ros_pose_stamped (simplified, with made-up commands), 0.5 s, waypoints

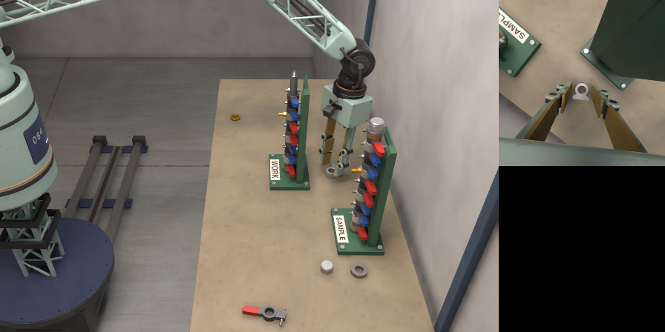R 1011 -10 51, -9 -5 -99, -55 83 0, 51. Base. Camera 777 -1170 977, -1 78 -63, 100 1 -1
pose: {position: {x: 1.0113, y: -0.0103, z: 0.0511}, orientation: {x: 0.287, y: -0.957, z: 0.013, w: 0.049}}
gripper: {position: 0.0515}
base: {forward: 0.0000, left: 0.0000, turn_left: 0.000}

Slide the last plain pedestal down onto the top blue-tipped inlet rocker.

pose: {position: {x: 1.0103, y: -0.0109, z: 0.0340}, orientation: {x: 0.291, y: -0.955, z: 0.014, w: 0.047}}
base: {forward: 0.0000, left: -0.0004, turn_left: 0.000}
